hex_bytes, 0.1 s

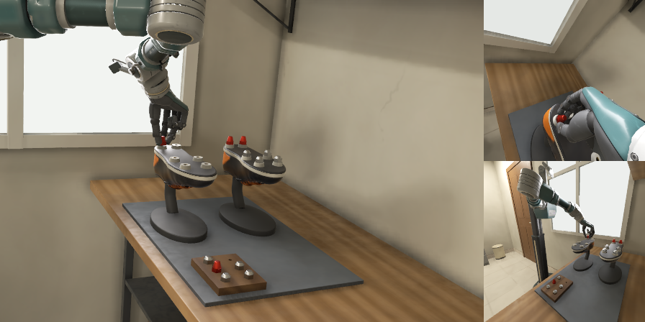R -164 330 1436, -1 100 1, 47 0 88, 12, tips 14 33 124, 24 60 126, 6 60 126, -10 40 65, -21 39 59. Base. Camera 533, 2 25 97, 100 -10 0

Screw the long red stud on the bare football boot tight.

8078037FC8147FAA17FFF8008008008008008008008008008008007F27FF80D7F6800800800
